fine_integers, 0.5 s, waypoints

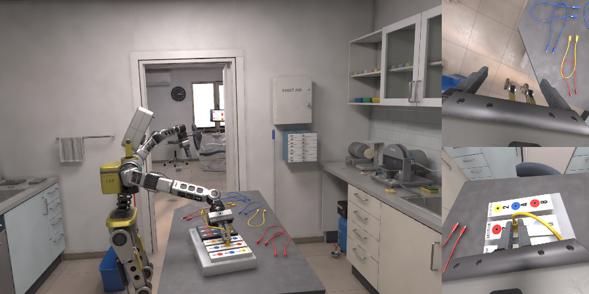R 494 -716 96, 14 -75 -65, -98 -18 0, 11. L 418 241 287, 24 0 -97, 8 -100 2, 110. Base. Camera 271 -1954 679, 17 97 -15, 98 -17 -4
49389,-71567,9649,18788,-15722,8687,1125,41779,24080,28719,31042,1320,3797,11000,0,0,0

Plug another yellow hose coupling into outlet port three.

49432,-71470,8527,18926,-15813,8500,25,41823,24023,28704,31049,1320,3789,11000,10,-2,1
